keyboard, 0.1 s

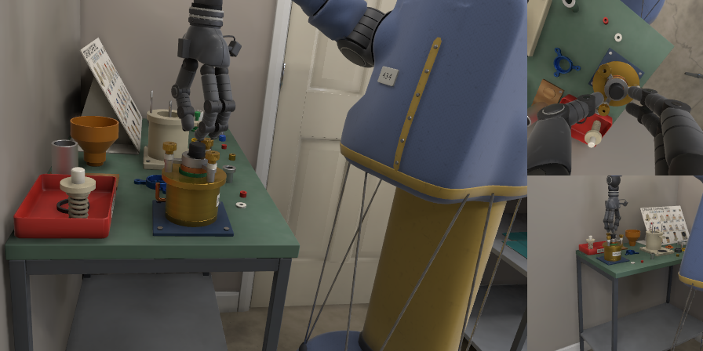R -98 205 832, 0 100 0, 69 0 -73, 38, tips 0 -31 177, 15 30 178, -15 30 178. Camera 400, 4 33 94, 99 -13 0

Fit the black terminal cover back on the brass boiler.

> d6 r14 w3 z41 thumb 0 -9 0 index 0 8 0 middle 0 8 0
